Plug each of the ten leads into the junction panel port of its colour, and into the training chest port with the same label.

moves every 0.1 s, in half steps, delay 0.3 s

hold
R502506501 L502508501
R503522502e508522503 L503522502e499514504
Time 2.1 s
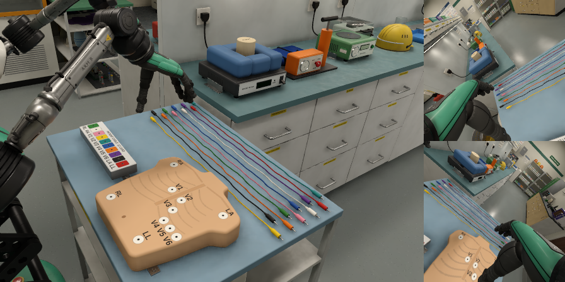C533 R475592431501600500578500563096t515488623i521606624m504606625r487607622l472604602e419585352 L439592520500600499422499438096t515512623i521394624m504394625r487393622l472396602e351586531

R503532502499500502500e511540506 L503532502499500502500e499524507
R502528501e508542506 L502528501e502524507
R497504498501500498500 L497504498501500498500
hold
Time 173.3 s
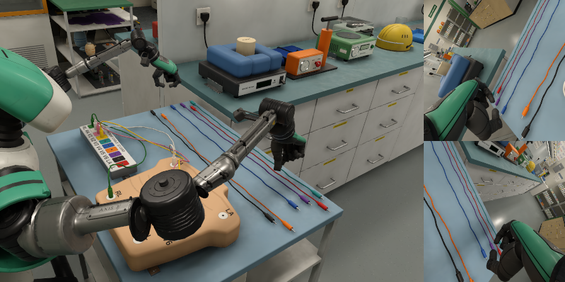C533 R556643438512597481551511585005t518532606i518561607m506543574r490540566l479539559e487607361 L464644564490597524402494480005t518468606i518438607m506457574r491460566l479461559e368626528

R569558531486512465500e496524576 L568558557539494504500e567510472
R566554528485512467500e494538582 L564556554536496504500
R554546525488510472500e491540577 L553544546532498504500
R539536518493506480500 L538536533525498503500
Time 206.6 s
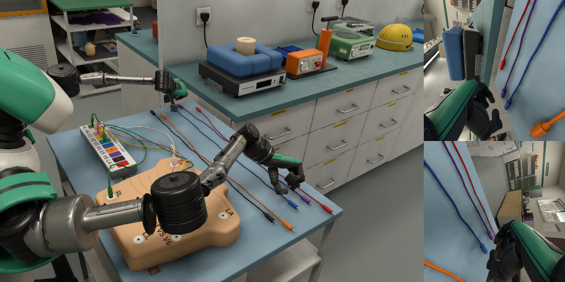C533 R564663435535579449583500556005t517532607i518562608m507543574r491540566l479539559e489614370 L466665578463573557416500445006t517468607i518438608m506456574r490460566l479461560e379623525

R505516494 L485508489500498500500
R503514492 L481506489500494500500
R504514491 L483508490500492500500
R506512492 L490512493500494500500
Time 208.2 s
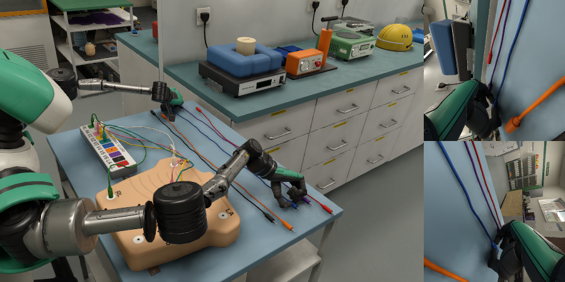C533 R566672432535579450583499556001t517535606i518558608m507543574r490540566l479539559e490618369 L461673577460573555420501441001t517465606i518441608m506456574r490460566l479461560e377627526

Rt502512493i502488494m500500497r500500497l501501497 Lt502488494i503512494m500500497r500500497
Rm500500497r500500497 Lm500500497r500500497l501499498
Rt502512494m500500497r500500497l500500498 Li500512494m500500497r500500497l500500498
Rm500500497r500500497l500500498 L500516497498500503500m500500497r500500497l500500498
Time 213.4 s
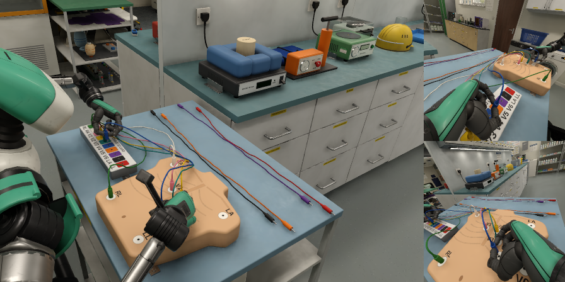C533 R476649402449568552571500570001t518535607i518558608m507545562r490543556l478542551e437650297 L421655488499568427400500501001t518465606i519442608m507455562r490457556l478459551e313629517

R501502498504500498500 L499506502503498500500t501487493i502513493
R502504497508498499500 L499510502504498501500t502486492i503514491
R501508498 L499512502503500502500
R501510498503500500500 L500514500i499513491
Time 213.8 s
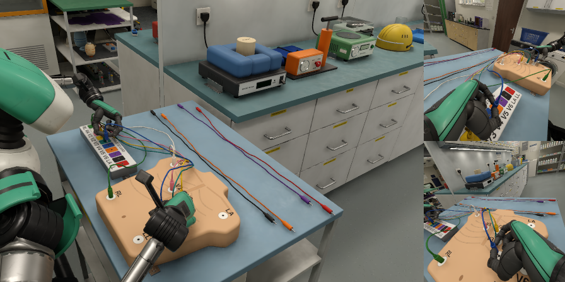C533 R476649402449568552572500570001t518535607i518558608m507545562r490543556l478542551e436650297 L421656488499568427400500501001t517465607i518443609m507454562r490457556l478459551e313629517

R500506500503500500500
hold
hold
hold
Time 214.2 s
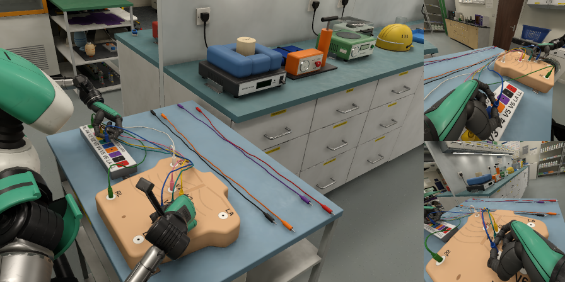C533 R477651402449566555571497570001t518535607i518558608m507545562r490543556l478542551e434652297 L421658488498570429400499501001t517465606i520443609m507454562r490457556l478459551e313629517

hold
hold
R499498502
hold
hold
R498498499
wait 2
L499502502500498503500
R497500500 L499502502501498506500
L499500502500498507500
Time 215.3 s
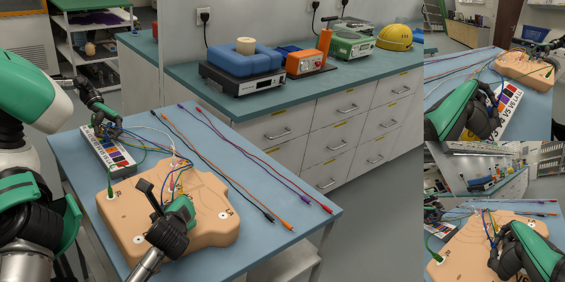C533 R477651402449566555571496570001t518535607i518558608m507545562r490543556l478542551e434652297 L421658488498570429400499501001t517465606i520443609m507454562r490457556l478459551e313629517

R500500500
R500502500 L500502500499500502500
R500502500 L498504499
R500502500 L498504499
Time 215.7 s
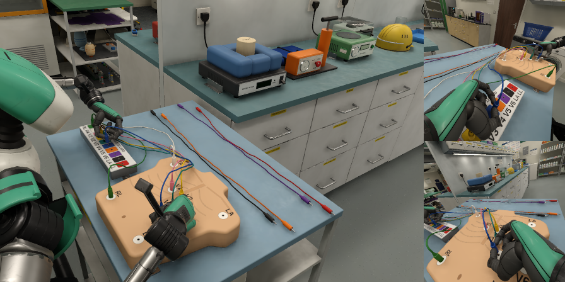C533 R476651402449566555571496570001t518535607i518558608m507545562r490543556l478542551e434652297 L420659488496570429400495500001t517465606i520443609m507454562r490457556l478459551e314629517

R500502500 L500504500
R500504500 L500504500
R501504498 L499504502
R502502497 L499504502
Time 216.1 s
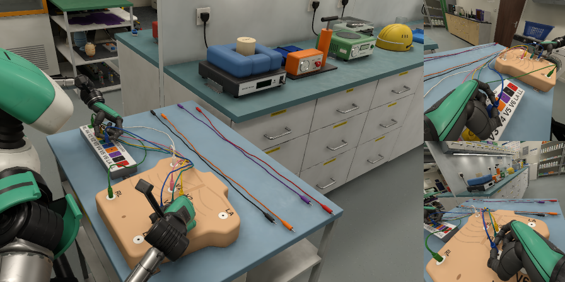C533 R476652402449566555571496570001t518535607i518558608m507545562r490543556l478542551e434652297 L420659488496570429400494500001t517465606i520443609m507454562r490457556l478459551e314629518

R502502497 L498504503
R502502497 L499504504
R502502497
Rt500507496i502493496
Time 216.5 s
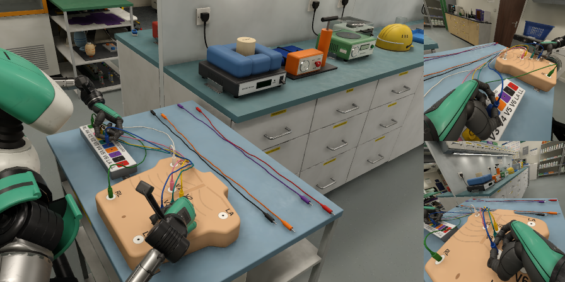C533 R477652402449566555571496570001t518535607i518558608m507545562r490543556l478542551e433652297 L420660489496570429400494500001t517465606i521443609m507454562r490457556l478459551e314629518

Rt500509495i502492495
Rt500510495i502490495
Rt499506498i500494497
Rt500508496i501492495 L499504502t503482489i502517488
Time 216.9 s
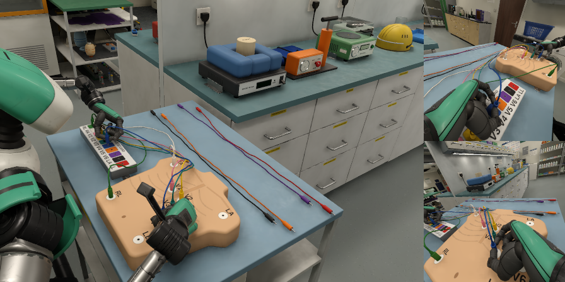C533 R477653401449566555571496570001t518535606i519558608m507545562r490543556l478542551e433652297 L420660489496570429400494500001t517465606i521443609m507455562r490457556l478459551e314629518

R499502502t500510495i501490494 Lt503481488i502518487
Rt501513493i502488493 L499504502t503480488i503519487
Rt501511494i502490494
R499502502t501513493i502488493
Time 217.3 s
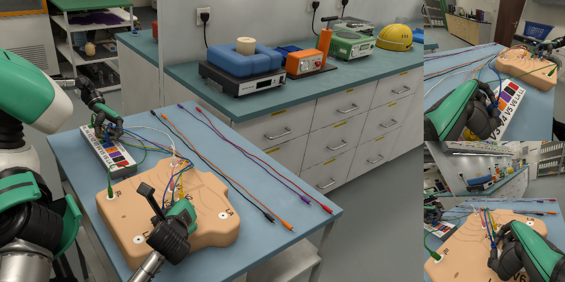C533 R477653401449566555571496570001t517535606i519558608m507545562r490543556l478542551e433652297 L421660489496570429400494500001t517465607i519443609m507455562r490457556l478459551e314629518

Rt501515492i502487492 L499506502
R499504502t501516490i503485490
Rt502518489i504483489 L496506502
Rt502519488i502483488 L496506502
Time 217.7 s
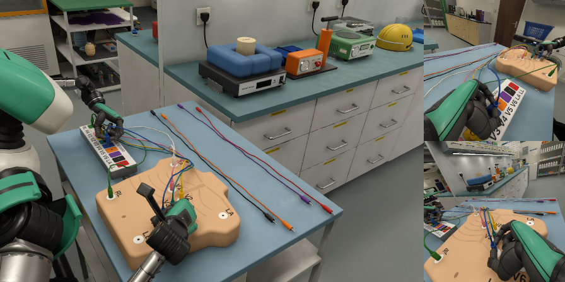C533 R477653401449566555571496570001t517535606i519558608m507545562r490543556l478542551e433652297 L421660489496570429400494500001t517465607i518443609m507455562r490457556l478459551e315629518

Ri503483489 L497508500
R499504502 L497510500
hold
R499506502 L497510500
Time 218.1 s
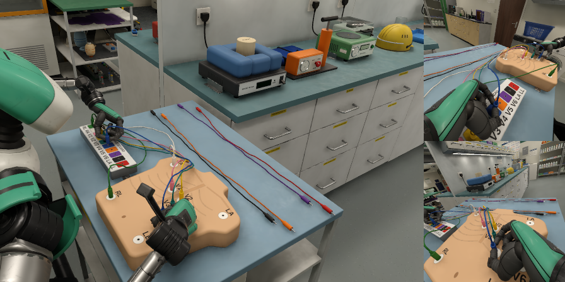C533 R477653401449566555571496570001t517535607i518558607m507545562r490543556l478542551e433652297 L421660489496570429400495500001t518465607i518443609m507455562r490457556l478459551e314629518

L499508502
R500508500
L498508499
R500506503
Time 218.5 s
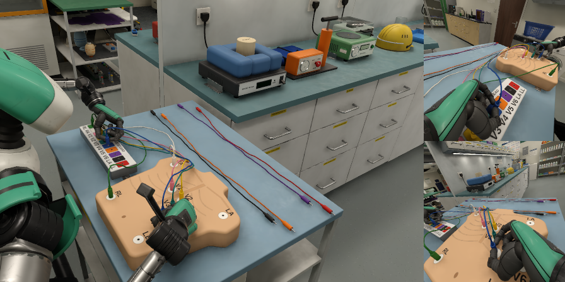C533 R477653401449566555571496570001t518535607i519558607m507545562r490543556l478542551e433652297 L421661489496570429400495500001t518464607i518443608m507455562r490457556l478459551e314629518

R499504502
hold
hold
R502500501 L500500500500500500500
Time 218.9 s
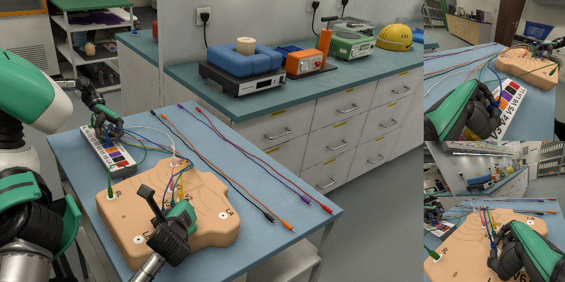C533 R477654401449566555571496570001t518535607i519558607m507545562r490543556l478542551e433652297 L421661489496570429400494500001t518464607i518443608m507455562r490457556l478459551e314629518

hold
R500500500
hold
L500500500
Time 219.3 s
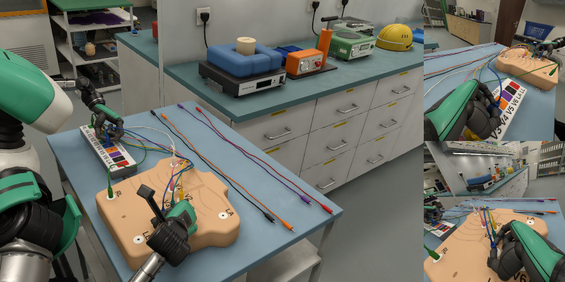C533 R477654401449566555571496570001t518535607i519557607m507545562r490543556l478542551e433652297 L421661489496570429400494500001t518464607i518443608m507455563r490457556l478459551e315629518

hold
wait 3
Rt501511494i502491495 Lt502481488i504517488m500501501r500500501l500500501
Rt501500500i500499500 Lt501489493i502509493m500501505r500501504l501502502
Rt500499500i500501500 Lt500499498i500500498m500501506r500502508l501502505
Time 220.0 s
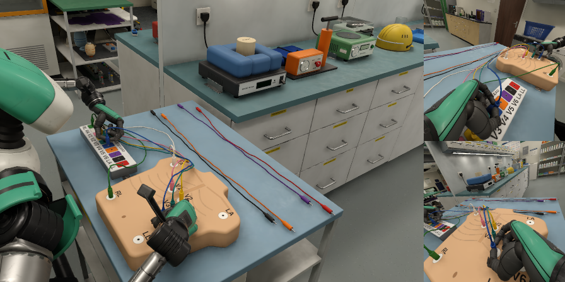C533 R477654401449566555571496570001t518535607i519558607m507545562r490543556l478542551e433652297 L421661489496570429400494500001t518464607i518443609m507455563r490457556l478459551e315629518

Rt500498500i499502500 Lt500502499i500496499m499502508r500501505l501502507
Lt500503500i500496500m499501509
Rt500499500 Lr500500502l500500503
R504488495494500498500i500501500m500500501r500500501l500500501 L499486504502500497500m500499505
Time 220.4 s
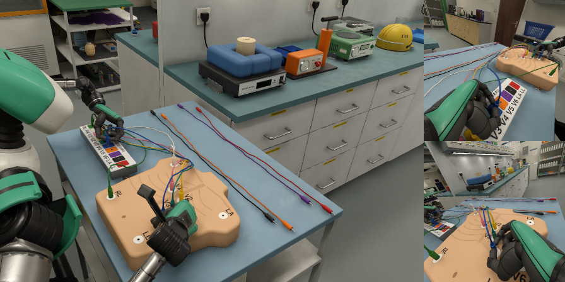C533 R477654401449566555571496570003t518534607i519559608m507545562r490543556l478542551e433652297 L421661489496570429400494500000t518465606i518442607m507457569r490459562l479461556e315629518

R511466488483502493500m500499505r500500503l500498504 L497464510507502490500m500499503r500500502l500500501
R511462488481502491500t500501499i500499500m499498512r500498510l501497508 L497460510507502490500t500499500i500501500m500499500r500501502
R505478494t500506497i501495498m500499509r500498508l501498506 L498478506t500495498i500505498m500500497r500501501
Rt500502499i500498500m500500506r500499506l501500504 L499494502501500498500t500498500i500502500m500500498r500500501
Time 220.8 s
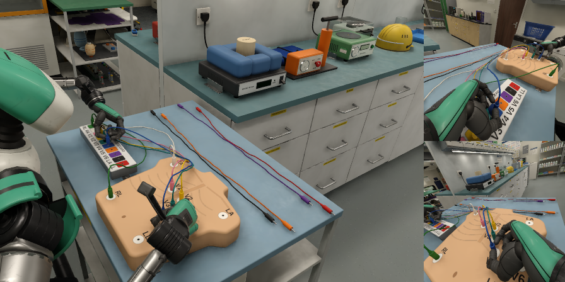C533 R479651400451570551571499570004t518533607i518560608m507545564r490543557l478541552e435650297 L421658491498572430400498501005t518467606i518439608m506457576r490459564l479461559e314629517

Rt500503499i500497499m500501501r500500501 L500500500t500498499i500503499
Rt501509496i502492496m500500498r500500498l500500499 Lt501492496i502508496m500500498r500500498l500499498
Rt500499501i500500501m500500501r500500501l500500501 Lt500499500i500502500m500500501r500500501l501500500
Rt500503499i500496499m500500499r500500499l500500499 Lt500497499i500505499m500500499r500500499l501500500
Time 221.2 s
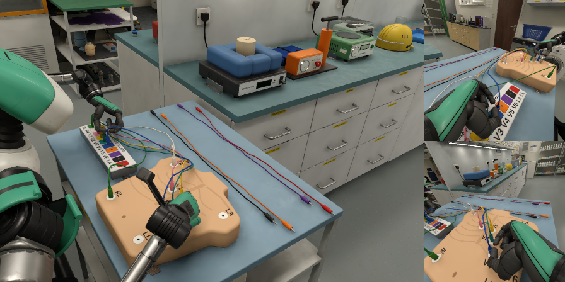C533 R479648399452573549572500570000t518536605i519557607m506543574r490541566l479539559e437648297 L420655491499573432400500501000t518464606i518441608m506456574r490460566l479461559e313629517

Rt499497502i499504502m500500502r500500501l500500501 Lt499503503i499497503m500500501r500500501l500500501
Lr500500501
hold
Rt500499501r500500501 Li500499500
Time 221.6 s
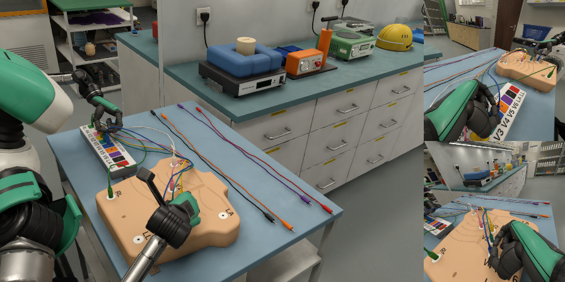C533 R479648399452573549572500570000t518540604i519553606m506543573r490541565l479539559e437648297 L420655491499573432400500501000t518461604i519446606m506457573r490460565l479461559e313629517

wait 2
R491500509 L501500488
R484502515 L503500480
R486510512 L502510484
R495520504 L500520493
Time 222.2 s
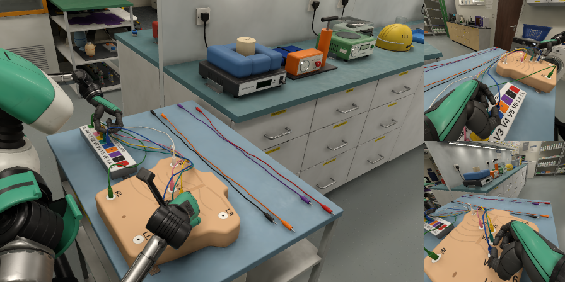C533 R479648399452573549572500570000t518537606i519557607m506543575r490540566l478539559e437648297 L420655491499573432400500501000t517463607i519443608m506457574r490460566l478461559e313629517

R500524500e492512501 L500522500
R502524501e493510500 L499526502
R502528501i499500501 L502530501
R502530501t498504498i500496499m500500498r500500498l501500499 L502532501t497501501
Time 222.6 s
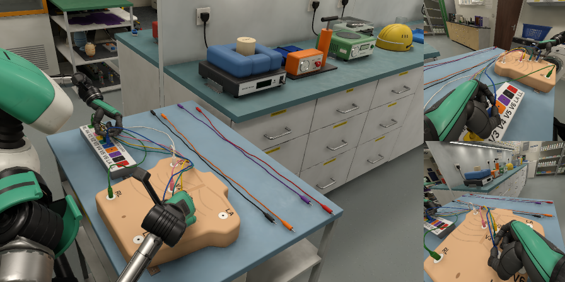C533 R477650401452573549572500570000t519538606i519557607m506543575r490540566l478539559e437648297 L421657488499573432400500501000t519462606i519443608m506457574r490460566l478461559e313629517

R500524503t499510495i501491497m500500497r500500497l501500497 Lt498496499i500503500m500500498r500500498l500500499
Rt500516491i503486493m500500497r500500497 Lt499491496i501508497m500500497r500500497l501500497
R502522501t501521488i504481490m500500497r500500497l501500497 Lt499485493i502513494m500500497r500500497
Rt501522486i504480489m500500497r500500497 Lt500482491i503516492m500500497r500500497l501499497
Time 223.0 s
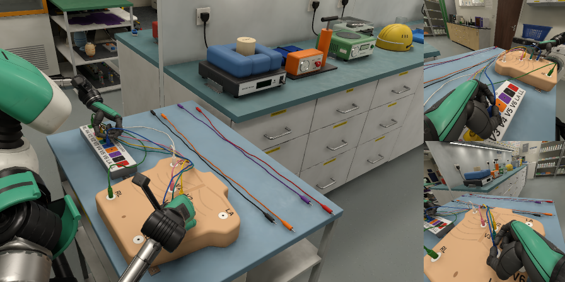C533 R477652401453573550572499570000t520538605i519557605m506543574r490540566l479539559e436649297 L421659489500573432400501501000t520463605i519444606m506457574r490460566l478461559e313629517

Rm500500497r500500497l500500498 L502522501t500481490i503517491m500500497r500500497
Rm500500497r500500497l500500498 L502524501m500500497r500500497l500500498
L502526501t499483490i503516493m500500497r500500497l500500498
Rt500521487m500500497r500501497l500501498 Lm500500497l500500498
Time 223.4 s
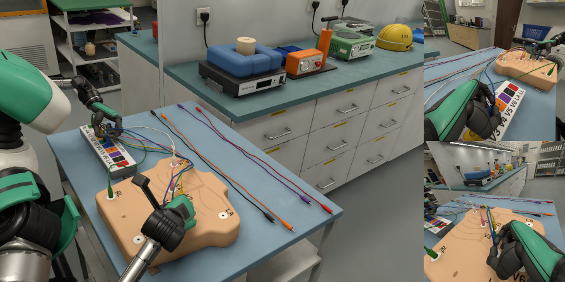C533 R477652401453573549572499570000t521538604i519557605m507544569r490540561l479539555e436649297 L421659488500573432400501501000t521462605i519444605m506456570r490460562l479460556e313629517

Ri503481490m500500497 L500528503i503516493m500500497r500499497l500499498
Lt499482489i503516492m500500497l500499498
Rt500520488i503482490m500501498r499501499l500501499
Lt499481489i503517492m500499498r499499499l500499499
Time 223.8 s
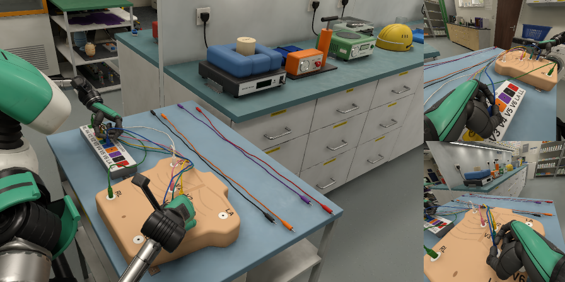C533 R477652401453573549572499570000t521538604i519557605m507544566r490540559l479540553e436649297 L421659488501573432400502501000t522462604i519444604m506456567r490460559l479460553e313629517

Rt500518489i503482491r500501499l500501499 Lt499480488i503518491m500499498
Ri503483491m500501499r500501499 Lt499479488i503519491r500499499
Ri503483492 Lr500498499
Rr500501499
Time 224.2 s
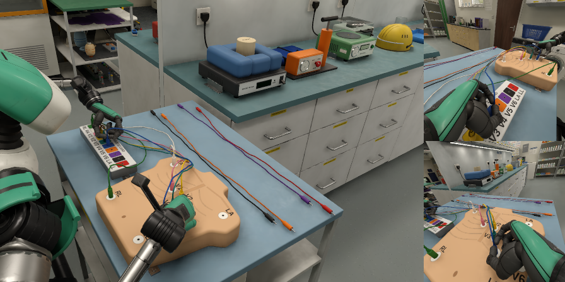C533 R477652401453573549572499570000t521539605i519558605m507545563r490542557l478541552e436649297 L421659488501574432400502501000t522461604i520444604m506455564r490459557l478459551e313629517

Ri503482491
L500528503t499481488i503518491
L500530503
L500532503
L500532503
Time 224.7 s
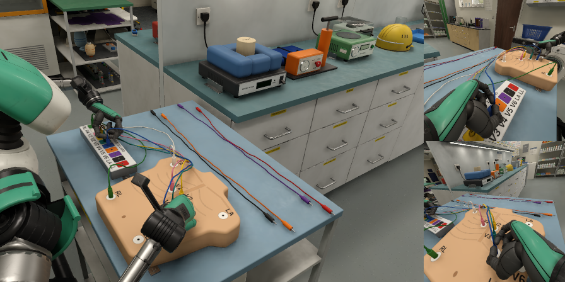C533 R477652401453573549572499570000t521538605i519557605m507546563r490543556l478542551e436649297 L421659488501574432400502501000t522461604i520444604m506455563r490457556l478458551e313629517

Lt499479488i503519491
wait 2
R500504503t499517490i502484492 L500532503
R500488503t498511494i501489496m500499504r500499502l500499501 L500530503
R500488503t497500499i499499500m500499506r500498507l501499503 L499516502
R499492504t498493501i499505501m500499508r500498506l501498507 L498504503t500480488
Rt499491502i499506501m500500504r500499507 L499502502t499485492i502513494m500501502r500501502l500501501
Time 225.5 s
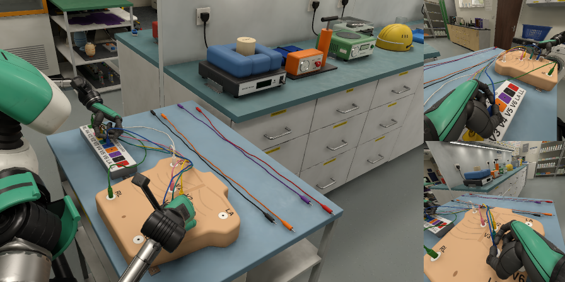C533 R477652401453573549571499570000t521539605i520557606m507546563r490543556l478542551e436648297 L421659488501574432400502501000t523461603i520444603m506455563r490457556l478458551e313629517

Rt499494501m500500502r500499505 Lt496497498i500503500m500500506r500501504l501502505
Rt500498500m500500502r500500502l500500502 L498504499t496506501i499495502m500501510r500503507
Rr500500501 Lt496507502i499493502r500502507l501501506
Ri500499500m500500502l500500501 Lt496507501i498493502m500500505r500501505
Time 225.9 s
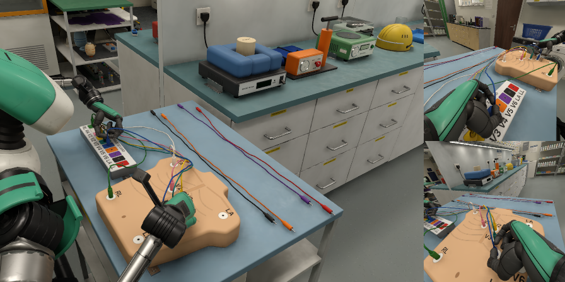C533 R477650401452573549572500570006t518532607i518562607m507544570r490540564l479539558e437648297 L421659489500573432400501501000t522462605i519444606m506456564r490457557l478459552e313629517

Ri500499500m500500502 L500504503t498504501m500500502r500500502l500501502
L499490512t500501500i500499500r500500502l500500501
L499478519t500499500i500501500r500500501l500500501
L499484514
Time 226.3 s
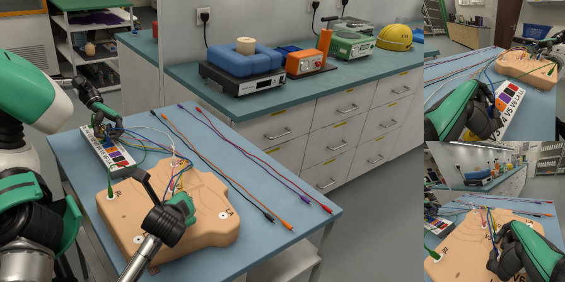C533 R477650401452573549571500570007t518532606i518562608m507544572r490540566l479539559e437648297 L421659489500573432400500501006t518468606i518438608m506456573r490460565l479461558e313629517

Lt500499500
L499502502
Lt500498500i500503500
Lt500496500i500505500
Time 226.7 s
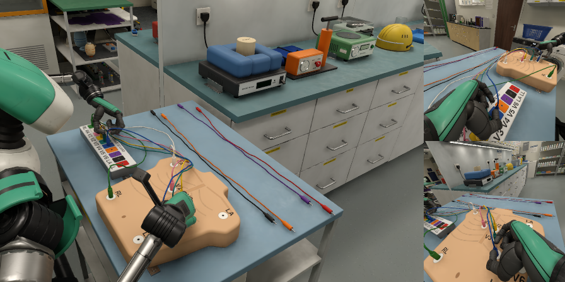C533 R477650401452573549571500570006t518532606i518562608m507544574r490540566l479539559e437648297 L421656491499573432400500501006t517468606i518438608m506456574r490460566l479461560e313629517

Lt500496500
Li500503500
Lt500499500i500501500
Lt501497497i501506497m500500499r500500499l500500499
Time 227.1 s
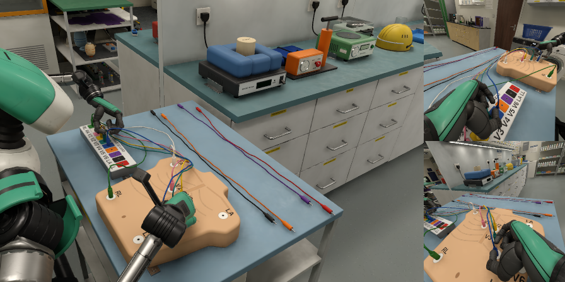C533 R477650401452573549571500570006t518532606i518562608m507544574r490540566l479539559e437648297 L420656491499573432400500501002t517466607i518441608m506456574r490460566l479461560e313629517

Lt500501500i500501500m499500500r500500501l501500500
Lt501498499i501503499m500500499r500500499
Lt500500501i500498501m500500501r500500501
hold
hold
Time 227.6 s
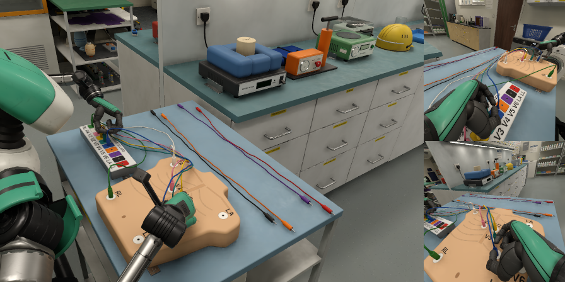C533 R477650401452573549571500570006t518532606i518562608m507544574r490540566l479539559e437648297 L420656491499573432400500501000t518463606i519445607m506457574r490460566l479461559e313629517

hold
hold
R503502500
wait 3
L501502491
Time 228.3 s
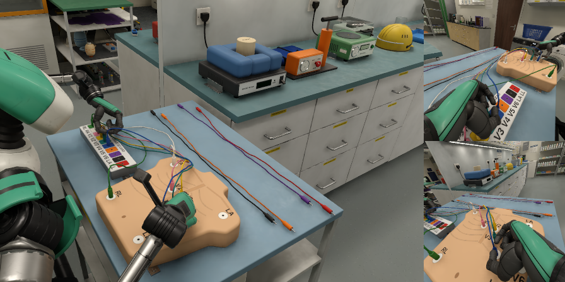C533 R477651401452573549571500570006t518532606i518562608m507544574r490540566l479539559e437648297 L420656491499573432400500501000t518462606i519444608m506457575r490460567l479461560e313629517

L503504482
L501510486
L499516494
L500518500
L500518500
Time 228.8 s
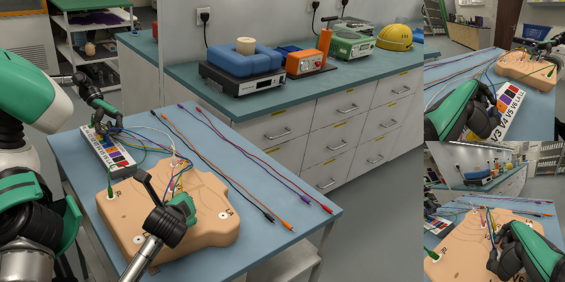C533 R477651401452573549571500570006t518532606i518562608m507544574r490540566l479539559e437648297 L421657489499573432400500501000t518462606i519444608m506457575r490460567l479461560e313629517

L500522500i499499500
L500524500t498501501i499500500r500500499
L500524500t499496499i500504499m500500498r500500498l500500499
L500524500t499491497i501509497m500500497r500500497l500500497
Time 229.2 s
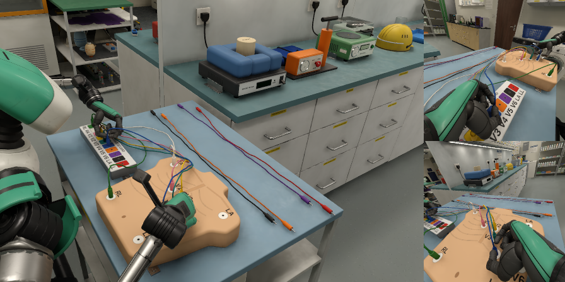C533 R477651401452573549571500570006t518532606i518562608m507544574r490540566l479539559e437648297 L421658489500573432400501501000t519463605i519443607m506457575r490460567l479461560e313629517

Lt500484492i503515493m500500497r500500497
L500522500t501479489i504518490m500500497r500500497l500500497
Lm500500497r500500497
L500524500t500480489m500500497r500500497l501499498
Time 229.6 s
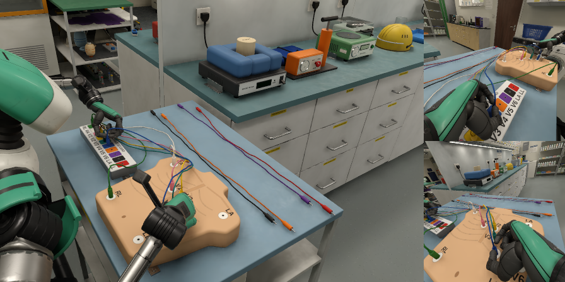C533 R477651401452573549571500570006t518532606i518562608m507544574r490540566l479539559e437648297 L421659489500573432400501501000t520463604i519444605m506456572r490460564l479461557e313629517

L500526500t500480490i503517491m500500497r500500497l501499498
L500528500
Lt500481491i503516492m500500497r500499497l500500498
R502500504
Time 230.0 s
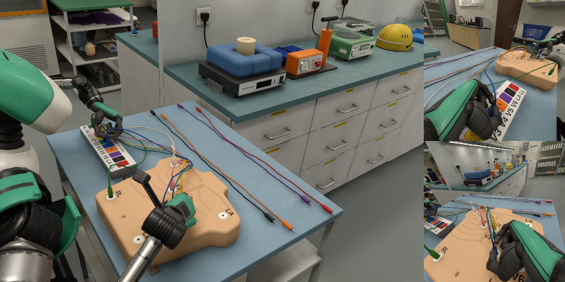C533 R477651401452573549571500570006t518532606i518562608m507544574r490540566l479539559e437648297 L421659489500573432400501501000t521463604i519444605m506456569r490460560l479460555e313629517

hold
Lm500500497r499499499l500499499
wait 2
Lt499481490m500499498r500499499l500499499
hold
L501528498
L501530498
